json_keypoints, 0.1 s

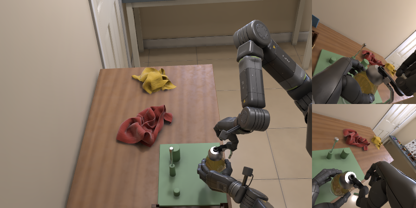R 397 -143 174, 0 0 -100, 36 -93 0, 14, tips 17 26 107, 17 68 108, 6 43 74, -10 40 64, -22 39 57. L 437 -126 106, -21 -95 -25, -98 21 1, 65, tips 16 -8 125, 21 -85 125, 4 -92 126, -12 -88 122, -27 -84 109. Camera 711 711 1164, -7 -75 -66, -98 16 -8
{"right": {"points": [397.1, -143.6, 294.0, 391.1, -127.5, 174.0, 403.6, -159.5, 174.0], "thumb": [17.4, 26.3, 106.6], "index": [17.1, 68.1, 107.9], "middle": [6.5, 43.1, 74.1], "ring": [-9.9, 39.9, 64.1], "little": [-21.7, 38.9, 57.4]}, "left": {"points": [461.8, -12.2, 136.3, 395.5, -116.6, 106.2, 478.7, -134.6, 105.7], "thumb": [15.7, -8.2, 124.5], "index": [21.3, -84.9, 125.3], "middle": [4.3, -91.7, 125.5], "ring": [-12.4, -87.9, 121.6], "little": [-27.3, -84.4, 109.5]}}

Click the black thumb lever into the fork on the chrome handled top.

{"right": {"points": [385.4, -145.8, 293.0, 379.2, -129.5, 173.0, 391.9, -162.0, 173.0], "thumb": [17.4, 25.6, 106.8], "index": [17.0, 69.0, 108.2], "middle": [6.5, 43.3, 74.5], "ring": [-9.9, 39.9, 66.1], "little": [-20.6, 38.9, 58.7]}, "left": {"points": [461.9, -12.3, 136.2, 402.7, -118.3, 106.2, 471.5, -133.2, 105.8], "thumb": [16.7, -43.3, 117.6], "index": [20.4, -64.0, 122.5], "middle": [4.6, -80.7, 124.5], "ring": [-11.9, -83.1, 121.6]}}
